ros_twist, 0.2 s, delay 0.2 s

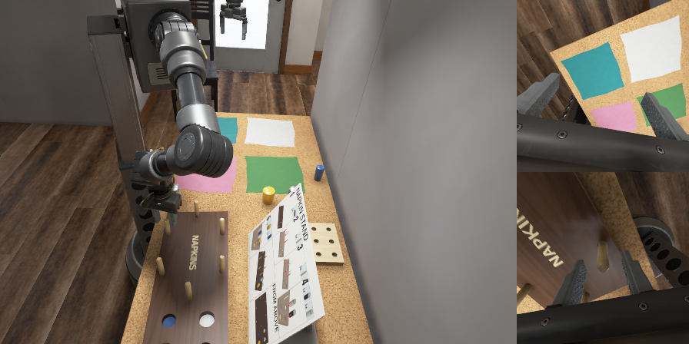R -52 -428 102, 0 0 -100, -82 58 0, 47. L 420 290 447, 0 0 -100, 57 -82 0, 110. Base. Camera -81 -1175 934, 32 69 -65, 92 -37 6

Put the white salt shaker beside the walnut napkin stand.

right_twist: {linear: {x: 0.045, y: 0.131, z: 0.013}, angular: {x: 0.00, y: 0.01, z: 0.01}}
right_gripper: {position: 0.061}
left_twist: {linear: {x: 0.000, y: 0.000, z: 0.000}, angular: {x: 0.00, y: 0.00, z: 0.00}}
left_gripper: {position: 0.110}
cmd_vel: {linear: {x: 0.000, y: 0.000}, angular: {z: 0.00}}
